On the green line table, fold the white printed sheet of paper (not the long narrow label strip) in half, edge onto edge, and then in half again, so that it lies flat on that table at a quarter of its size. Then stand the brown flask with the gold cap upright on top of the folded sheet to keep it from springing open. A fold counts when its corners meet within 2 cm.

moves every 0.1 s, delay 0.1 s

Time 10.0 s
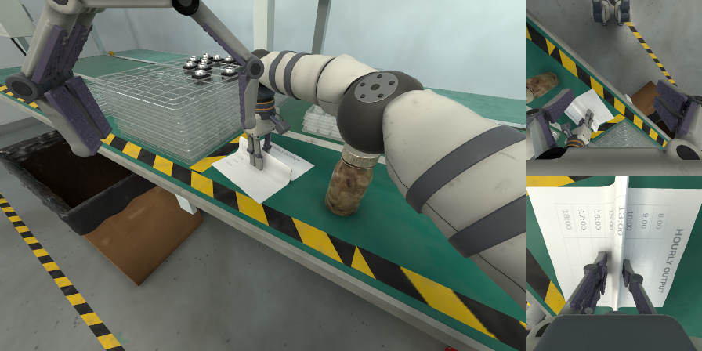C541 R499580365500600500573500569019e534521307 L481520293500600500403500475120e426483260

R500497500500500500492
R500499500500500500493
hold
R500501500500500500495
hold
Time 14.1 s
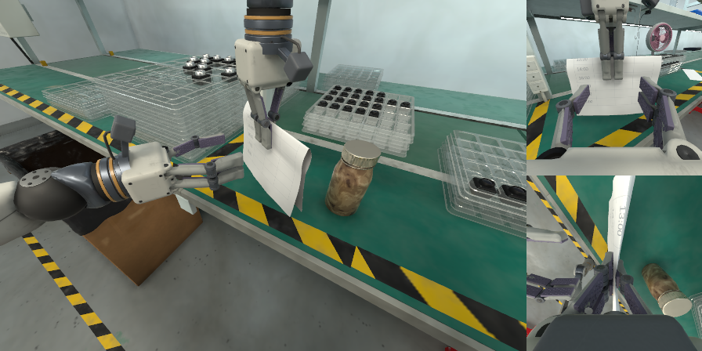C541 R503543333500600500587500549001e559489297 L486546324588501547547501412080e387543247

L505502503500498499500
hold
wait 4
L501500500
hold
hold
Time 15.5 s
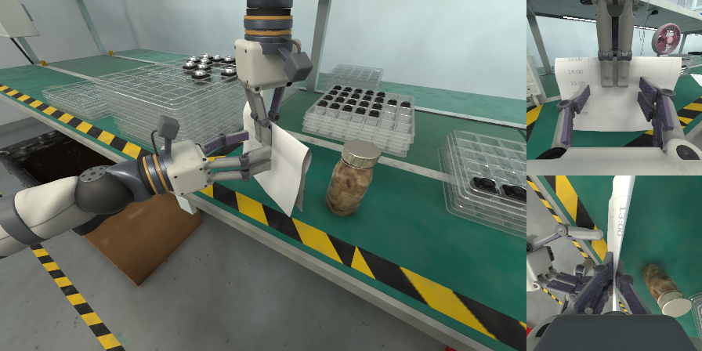C541 R503543333500600500587500549001e559489297 L497547330587500549549500413074e395547257

L513500507
L513500507
L512500507
L512500507
L512500507
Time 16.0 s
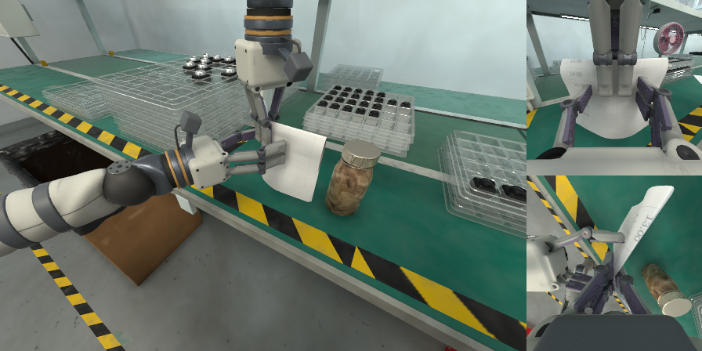C541 R503543333500600500587500549001e559489297 L503547334587500549549500413073e400546262

L513500507
L512499506500500500490
L506495503500500500490
L499489499500500500490
L495485497
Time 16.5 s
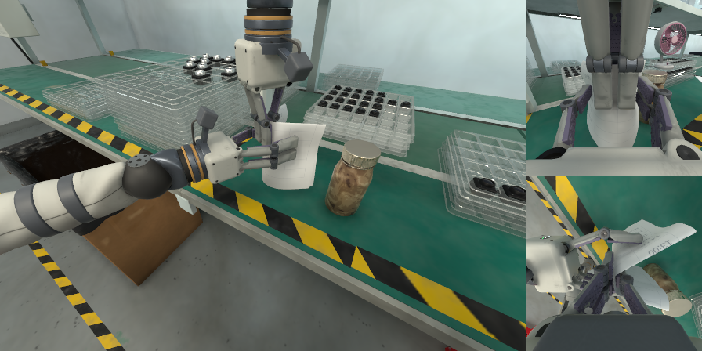C541 R503543333500600500587500549001e559489297 L507546336587500549549500413072e404546266

L495486497500500500490
L497491499500500500490
R500500500500500500524 L498496500500500500490
L499499500500500500496
hold
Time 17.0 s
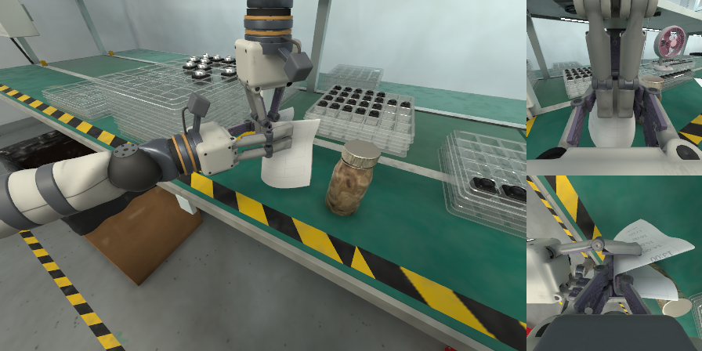C541 R503543333500600500587500549001e559489297 L506541335587500549549500413051e402541266

L500500499500500500497
hold
hold
hold
hold
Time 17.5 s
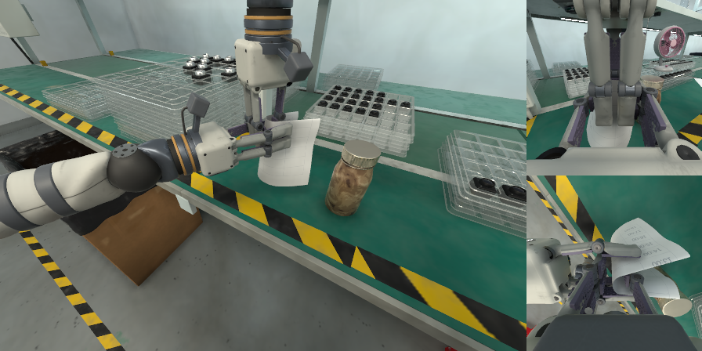C541 R503543333500600500587500549025e559489297 L506541335587500549549500413048e402541266

R500499500 L500501500
R500490500 L500506501
R500480500 L500512501
R499474500 L500516500
R499475500 L500516499
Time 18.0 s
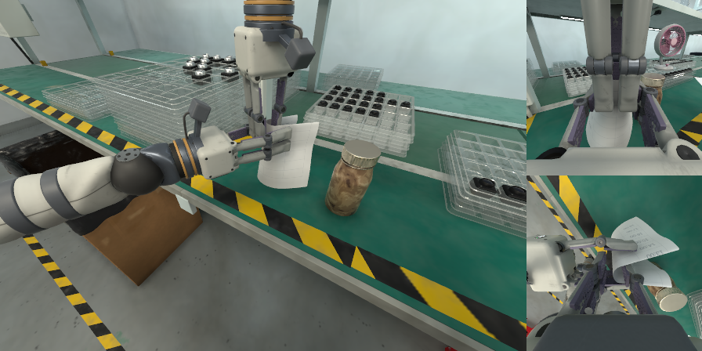C541 R503538333500600500587500549025e559488296 L506544335587500549549500413048e402543266

R500483500 L500511500
hold
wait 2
L500500500500500500490
L500500500500500500490
L500500500500500500490
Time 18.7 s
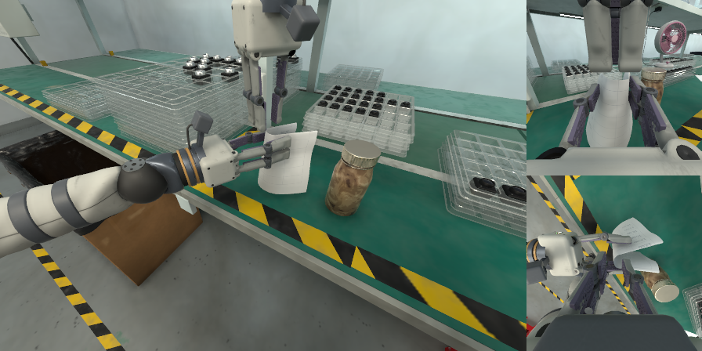C541 R503533333500600500587500549025e557486294 L506548335587500549549500413048e403547265

hold
L500500500500500500490
L500500500500500500490
L500500500500500500490
L500500500500500500490
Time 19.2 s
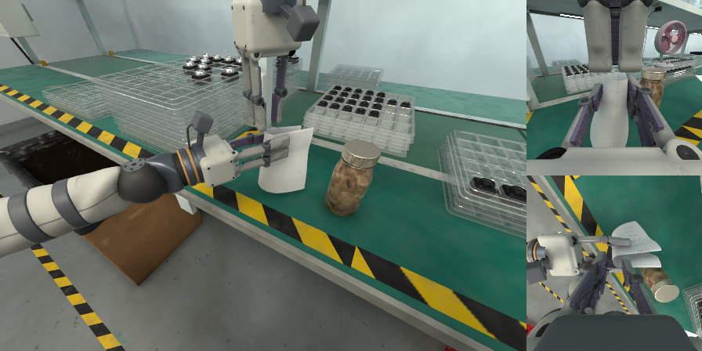C541 R503533333500600500587500549025e557486294 L506548335587500549549500413037e403547265

L500500500500500500490
L500500500500500500490
L500500500500500500490
L500500500500500500490
L500500500500500500490
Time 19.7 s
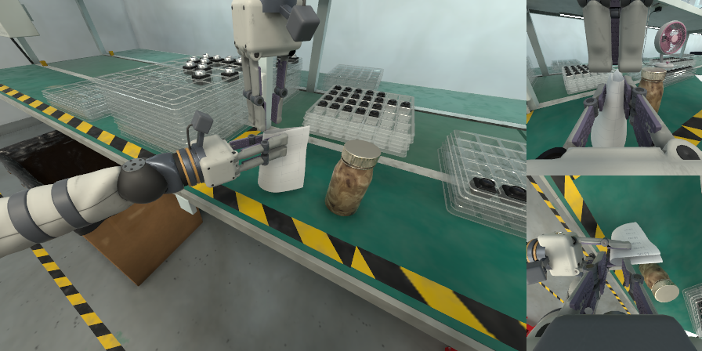C541 R503533333500600500587500549025e557486294 L506548335587500549549500413020e403547265

L500500500500500500491
L500500500500500500492
L500500500500500500495
hold
hold
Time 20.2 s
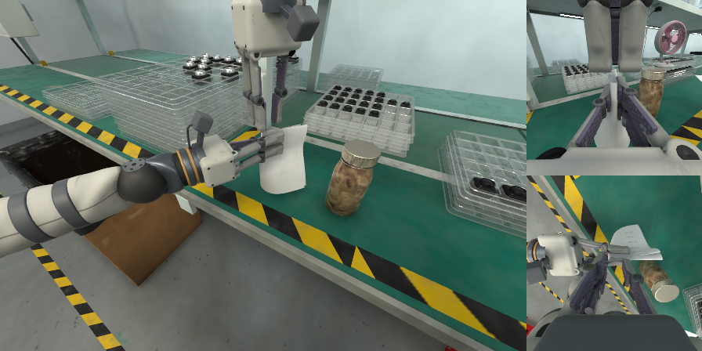C541 R503533333500600500587500549025e557486294 L506548335587500549549500413006e403547265

hold
hold
L500500500500500500490
hold
hold
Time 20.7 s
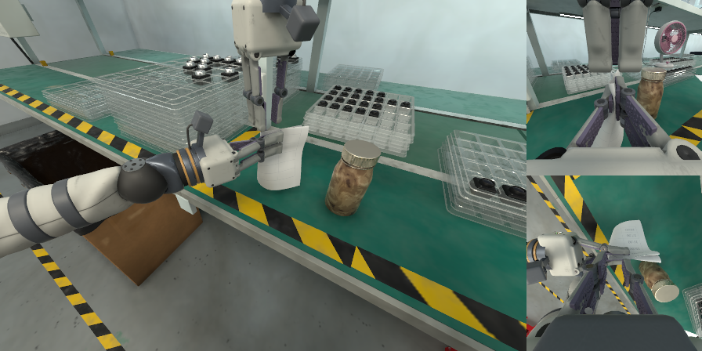C541 R503533333500600500587500549025e557486294 L506548335587500549549500413002e403547265

hold
R500500500500522500510 L493500496
R500500500500544500519e497495496 L486500492
R499499500500558500500 L481500489
R499500500500559500529e496494494 L481500489
R500500500500560500500e498496497 L481500490
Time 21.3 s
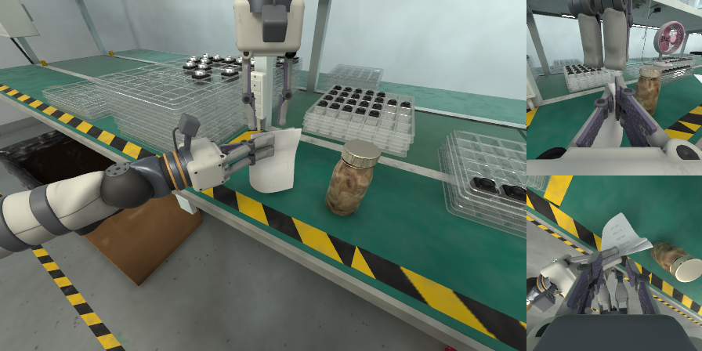C541 R502533333500600500600500498049e556484293 L501548332587500549549500413002e399546262

R500500500500561500509 L481500490
R500500500500561500500e500500500 L481500489
R500501500500557500500e501501501 L483500490
R500506500500538501500e506506505 L488494493
R500512500e506506505 L495487498
